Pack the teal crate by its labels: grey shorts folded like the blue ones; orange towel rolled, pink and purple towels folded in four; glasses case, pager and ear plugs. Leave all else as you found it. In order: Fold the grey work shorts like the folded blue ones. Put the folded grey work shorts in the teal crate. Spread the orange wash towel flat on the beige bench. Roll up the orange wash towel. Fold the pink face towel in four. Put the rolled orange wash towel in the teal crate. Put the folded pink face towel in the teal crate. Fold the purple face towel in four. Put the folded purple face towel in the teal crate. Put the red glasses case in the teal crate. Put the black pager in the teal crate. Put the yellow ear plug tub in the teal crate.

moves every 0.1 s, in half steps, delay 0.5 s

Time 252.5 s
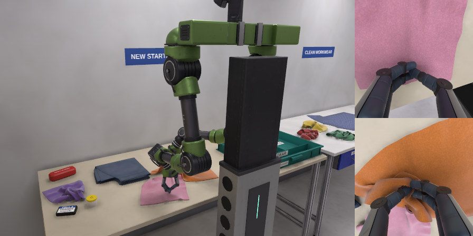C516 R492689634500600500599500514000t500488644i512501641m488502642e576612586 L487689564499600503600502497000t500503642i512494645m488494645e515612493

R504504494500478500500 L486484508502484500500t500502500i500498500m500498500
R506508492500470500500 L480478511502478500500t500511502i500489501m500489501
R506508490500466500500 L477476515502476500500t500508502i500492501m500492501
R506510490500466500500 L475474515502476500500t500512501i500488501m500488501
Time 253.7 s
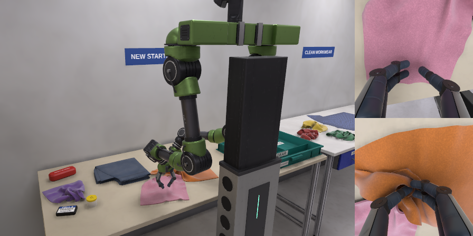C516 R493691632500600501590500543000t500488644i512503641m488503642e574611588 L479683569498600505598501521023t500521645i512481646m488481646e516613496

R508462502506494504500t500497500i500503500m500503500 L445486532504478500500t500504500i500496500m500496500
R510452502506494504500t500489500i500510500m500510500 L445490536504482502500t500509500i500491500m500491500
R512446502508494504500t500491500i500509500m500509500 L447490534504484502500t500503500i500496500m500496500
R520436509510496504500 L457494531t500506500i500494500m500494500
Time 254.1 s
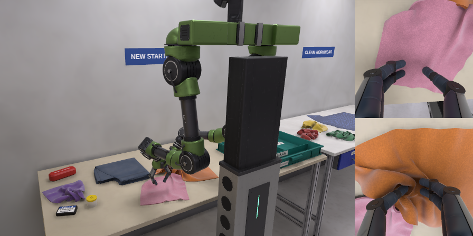C516 R494691633500600500589500546031t500476645i512524647m488524647e575611588 L471679574497600506593500538039t500529645i512472647m488473646e514614501

R528424515514498506500 L467494525
R535416519516500509500 L477498519i500496500m500496500
R539412521516500509500 L483498517t500502500
R541410521516500509500 L485498516
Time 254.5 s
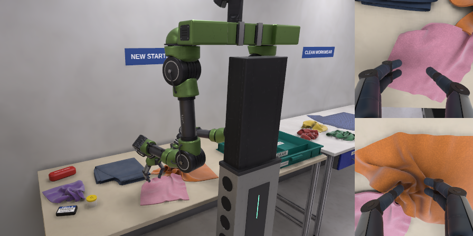C516 R496684633498600504587500550049t500466646i512532647m488532647e578612586 L462678580496600507588500548054t500536645i512465647m488465647e510615507

R539410523516500509500 L483498517t500502500i500498500m500498500
R539410523516500509500 L483498517
R539410523516500509500 L483498517
R539412523516500509500 L483498517t500501500
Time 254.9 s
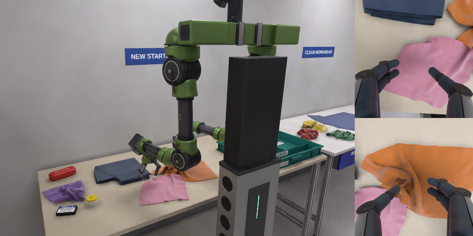C516 R499673636494599510586500550056t500463645i512536647m488536647e582614583 L457677583496600508587500550061t500540645i512462647m488462646e507615510

R537416521516500509500 L485498516
R530438515512500506500 L490498512
hold
hold
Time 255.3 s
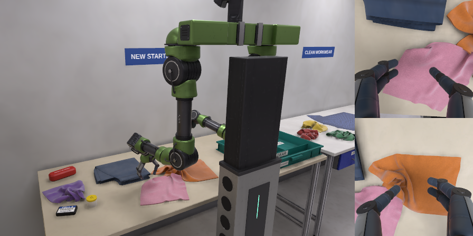C516 R505659640489598519586500550056t500463645i512536647m488536647e588615579 L454677586496600508587500550064t500541645i512460647m488460646e504616513

hold
hold
hold
B493506500
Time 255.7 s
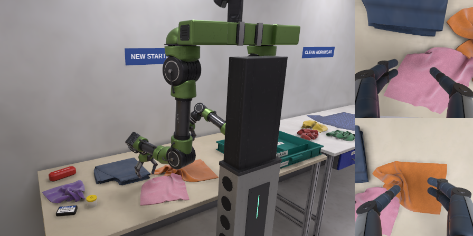C516 R511647643485595527586500550056t500463645i512536647m488536647e591615576 L452677589496600508587500550065t500542645i512460647m488460646e501616515

B482516500
L500498492 B471526500
B464531500
B462532499
B467528499
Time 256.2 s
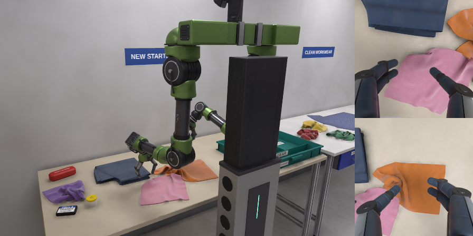C516 R511646644484595527586500550056t500463645i512536647m488536647e592615576 L452677589496600508587500550065t500542645i512460647m488460646e501616516

B478520500
B490509500
hold
hold
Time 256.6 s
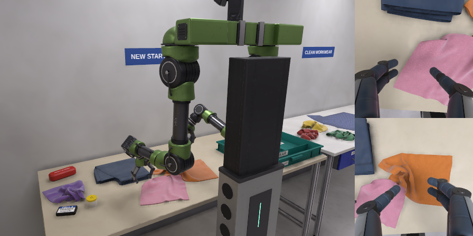C516 R508645622485595528586500550056t500463645i512536647m488536647e588615555 L448677568496600508587500550065t500542645i512460647m488460646e497616495

hold
hold
hold
hold
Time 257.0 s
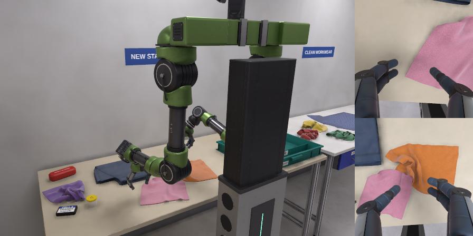C516 R506645614485595528587499550056t500463645i512536647m488536647e586615548 L446677559496600509587499550065t500542645i512460647m488460646e495616487

L500500498
hold
hold
hold
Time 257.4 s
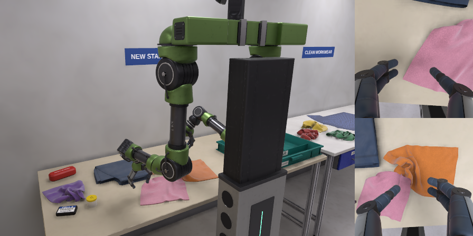C516 R506646616484595527587500550056t500463645i512536647m488536647e587615548 L447677561496600508587500550065t500542645i512460647m488460646e496616488

hold
hold
hold
R486520492496488496500t500502500i500498500m500498500 L514504498500492500500t500501500i500498500m500498500
